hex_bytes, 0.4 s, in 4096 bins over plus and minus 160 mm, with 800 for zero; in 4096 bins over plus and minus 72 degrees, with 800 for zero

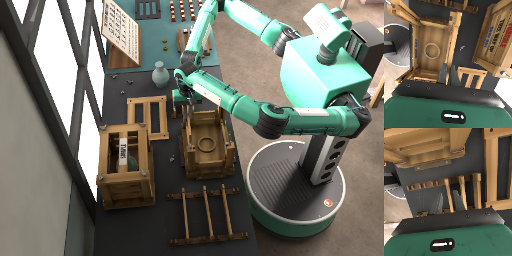R -20 1380 1311, 3 98 -21, -100 1 -10, 28. L -36 1224 1066, 1 99 -14, -100 -1 -9, 8. Base. Camera 1472, -1 77 63, 100 2 0

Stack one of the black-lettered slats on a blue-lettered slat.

800800800800800800BF37DC80693280D8017F9FFF800800800
